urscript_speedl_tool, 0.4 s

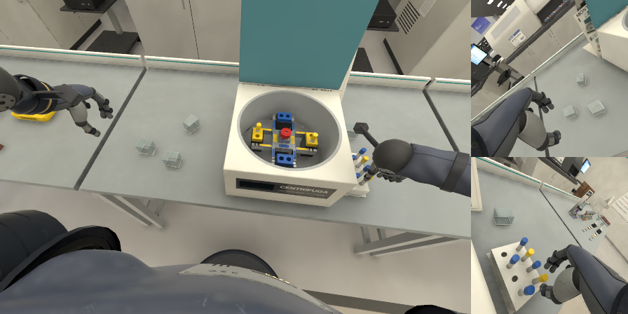R 426 556 279, 0 100 0, 92 0 39, 29, tips 14 25 125, 24 69 125, 7 69 125, -10 40 66, -21 39 60. L -342 386 341, 0 100 0, -6 0 -100, 44, tips 15 -17 124, 24 -76 126, 7 -76 125, -10 -40 66, -21 -39 59. Base. Camera 665, 0 85 53, 100 0 0

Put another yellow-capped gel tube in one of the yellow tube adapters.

speedl(in_tool([0.000, -0.001, 0.025, 0.00, 0.00, 0.00]), a=5) # right
rq_move(180) # right
set_thumb([0.000, 0.000, 0.000]) # right
set_index([0.000, 0.000, 0.000]) # right
set_middle([0.000, 0.000, 0.000]) # right
set_ring([0.000, 0.000, 0.000]) # right
set_little([0.000, 0.000, 0.000]) # right
speedl(in_tool([0.000, 0.000, 0.000, 0.00, 0.00, 0.00]), a=5) # left
rq_move(140) # left
set_thumb([0.000, 0.000, 0.000]) # left
set_index([0.000, 0.000, 0.000]) # left
set_middle([0.000, 0.000, 0.000]) # left
set_ring([0.000, 0.000, 0.000]) # left
set_little([0.000, 0.000, 0.000]) # left
set_base([0.000, 0.000, 0.000])
